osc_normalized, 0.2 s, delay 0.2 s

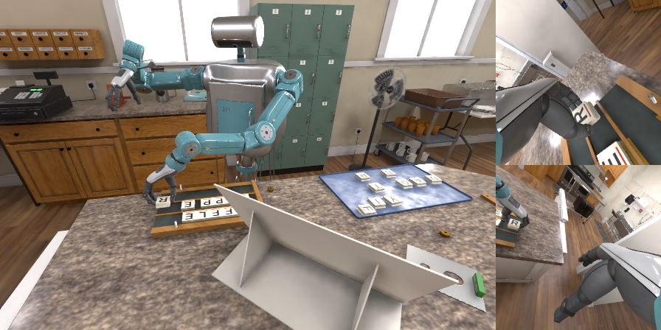R 421 -342 314, 0 0 -100, 100 0 0, 96, tips 15 -12 123, 21 106 124, 4 106 125. L 616 -28 65, 11 5 -99, -57 82 -2, 40, tips 15 -18 125, 21 -73 125, 4 -73 125. Base. Camera 1064 506 542, -80 -37 -48, -42 91 -1

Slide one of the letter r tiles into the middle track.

[0.000, 0.000, 0.000, 0.000, 0.000, 0.000, -1.00, 0.000, 0.000, 0.000, 0.000, 0.000, 0.000, 0.000, 0.000, 0.000, -0.003, 0.016, -0.080, 0.013, 0.017, -0.020, 0.48, -0.005, 0.008, 0.006, 0.000, 0.000, 0.000, 0.000, 0.000, 0.000, 0.000, 0.000, 0.000]
